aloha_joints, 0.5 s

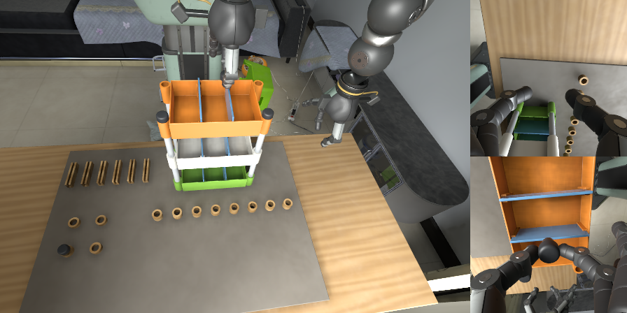R joints 129 3 -98 108 -69 37 19, 371 71 1154, -4 0 -100, -100 0 4, 19, tips 0 -19 145, 23 78 145, 0 18 146, -23 87 142. L joints 124 66 -131 128 -75 4 -32, 401 337 987, 0 0 -100, 100 -1 0, 38, tips 0 29 145, 23 -103 129, 0 -27 147, -23 -102 129. Torso joints 782. Base. Camera 778 10 1458, -55 14 -82, 12 99 9
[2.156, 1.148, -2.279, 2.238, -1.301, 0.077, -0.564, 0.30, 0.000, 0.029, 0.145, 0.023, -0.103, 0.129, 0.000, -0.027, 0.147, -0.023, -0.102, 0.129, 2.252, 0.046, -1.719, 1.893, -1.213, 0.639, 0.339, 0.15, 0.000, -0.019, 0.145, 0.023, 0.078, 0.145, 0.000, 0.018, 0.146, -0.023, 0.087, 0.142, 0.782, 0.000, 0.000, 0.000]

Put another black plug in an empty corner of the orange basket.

[2.154, 1.143, -2.278, 2.237, -1.299, 0.077, -0.560, 0.30, 0.000, 0.029, 0.145, 0.023, -0.102, 0.129, 0.000, -0.027, 0.147, -0.023, -0.102, 0.129, 2.237, -0.193, -1.649, 1.784, -1.174, 0.618, 0.507, 0.03, 0.000, -0.008, 0.141, 0.023, 0.078, 0.145, 0.000, 0.002, 0.140, -0.023, 0.089, 0.140, 0.783, 0.000, 0.000, 0.000]
